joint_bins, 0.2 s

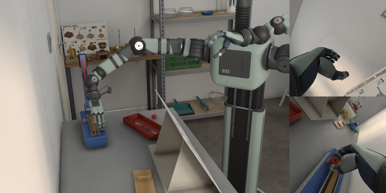R joints 110 48 -2 51 -39 -49 -64, 540 -476 83, 0 1 -100, 67 74 1, 23, tips 12 20 104, 20 56 105, 5 56 105, -8 34 55. L joints 154 45 63 137 23 30 -32, 434 2 452, 59 -50 -64, -49 41 -77, 49, tips 12 -8 104, 17 -70 105, 4 -70 105, -11 -71 102. Torso joints 739. Base. Camera 1567 433 755, -78 -50 -37, -53 85 -4

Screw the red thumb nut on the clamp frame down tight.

148 123 107 156 139 159 138 17 129 140 125 128 122 126 128 123 126 128 128 126 128 128 128 128 128 128 128 156 128 128 128 128 128 128 128 128 128 128 128 128 128 128 128 128
